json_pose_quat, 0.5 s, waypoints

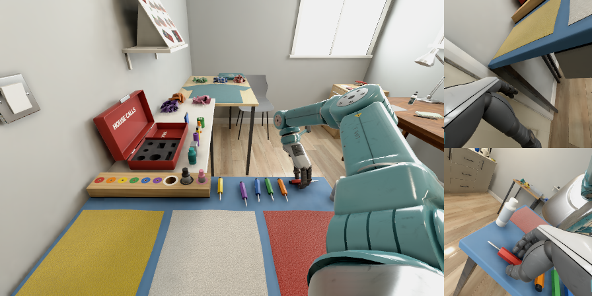R 262 -629 866, -13 -7 -99, -70 71 5, 28, tips 15 25 124, 21 68 126, 4 69 125. L 332 106 794, -3 0 -100, -100 0 3, 96, tips 15 12 123, 21 -106 124, 4 -106 125. Base. Head -50 32. Camera 155 -69 1313, 55 -65 -53, -77 -64 0
{"right": {"position": [0.262, -0.629, 0.866], "rotation": [0.075, 0.381, -0.921, 0.004], "gripper": 0.028, "thumb": [0.015, 0.025, 0.124], "index": [0.021, 0.068, 0.126], "middle": [0.004, 0.069, 0.125]}, "left": {"position": [0.332, 0.106, 0.794], "rotation": [0.009, 0.707, -0.707, -0.011], "gripper": 0.096, "thumb": [0.015, 0.012, 0.123], "index": [0.021, -0.106, 0.124], "middle": [0.004, -0.106, 0.125]}, "base": [0.000, 0.000, 0.000], "head": [-0.872, 0.558]}

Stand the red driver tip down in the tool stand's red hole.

{"right": {"position": [0.263, -0.629, 0.864], "gripper": 0.019, "thumb": [0.015, 0.030, 0.124], "index": [0.021, 0.062, 0.126], "middle": [0.004, 0.064, 0.125]}, "head": [-0.869, 0.560]}
